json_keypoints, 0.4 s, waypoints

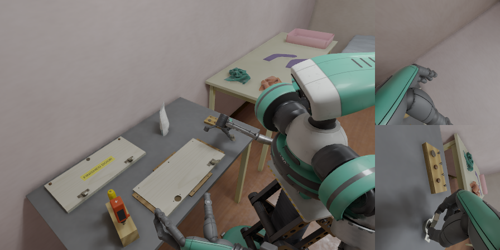R 77 -549 46, -42 7 -91, -17 -99 0, 14, tips 16 26 124, 15 68 125, 6 43 74, -10 40 66, -22 39 60. L 488 173 507, 14 -99 8, -99 -14 1, 96, tips 15 12 123, 21 -106 124, 4 -106 125, -13 -107 122, -28 -104 102. Base. Camera 530 468 970, -15 -77 -61, -98 21 -3
{"right": {"points": [126.8, -557.6, 154.6, 79.4, -532.4, 45.9, 73.7, -566.3, 45.9], "thumb": [15.5, 26.3, 124.2], "index": [15.5, 67.9, 125.3], "middle": [6.2, 43.4, 73.8], "ring": [-9.7, 40.4, 66.0], "little": [-21.6, 39.2, 59.8]}, "left": {"points": [471.1, 291.8, 498.1, 430.8, 165.2, 508.2, 545.6, 181.6, 506.7], "thumb": [15.0, 12.0, 123.1], "index": [21.1, -105.6, 124.2], "middle": [4.0, -106.2, 125.3], "ring": [-12.6, -106.9, 121.5], "little": [-28.1, -104.4, 102.2]}, "base": [0.0, 0.0, 0.000]}

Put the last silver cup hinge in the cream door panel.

{"right": {"points": [126.8, -557.5, 154.5, 78.6, -537.1, 45.8, 74.5, -561.4, 45.9], "thumb": [15.6, 32.6, 124.2], "index": [15.6, 60.2, 125.4], "middle": [6.4, 43.6, 73.8], "ring": [-9.7, 40.4, 66.2], "little": [-21.4, 39.1, 59.8]}, "left": {"points": [471.1, 291.9, 498.1, 430.8, 165.3, 508.2, 545.6, 181.8, 506.7]}, "base": [0.1, 0.1, 0.000]}
